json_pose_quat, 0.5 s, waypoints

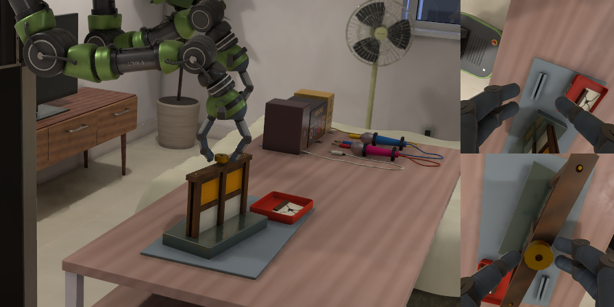R 643 -39 206, -1 -1 -100, -90 -44 2, 37, tips 0 -27 145, 12 27 146, -12 27 146. L 500 240 259, 0 0 -100, 93 38 0, 40, tips 0 29 146, 12 -28 147, -12 -28 146. Base. Camera 1440 -1504 700, -45 85 -28, 87 48 6
{"right": {"position": [0.643, -0.039, 0.206], "rotation": [0.008, 0.849, -0.529, -0.003], "gripper": 0.037, "thumb": [0.000, -0.027, 0.145], "index": [0.012, 0.027, 0.146], "middle": [-0.012, 0.027, 0.146]}, "left": {"position": [0.500, 0.240, 0.259], "rotation": [0.001, 0.557, 0.830, 0.001], "gripper": 0.040, "thumb": [0.000, 0.029, 0.146], "index": [0.012, -0.028, 0.147], "middle": [-0.012, -0.028, 0.146]}, "base": [0.000, 0.000, 0.000]}

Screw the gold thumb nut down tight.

{"right": {"position": [0.641, -0.038, 0.208], "rotation": [0.011, 0.970, -0.242, -0.001], "gripper": 0.039, "thumb": [0.000, -0.028, 0.145], "index": [0.012, 0.028, 0.146], "middle": [-0.012, 0.028, 0.146]}, "left": {"position": [0.500, 0.241, 0.259], "gripper": 0.039}}
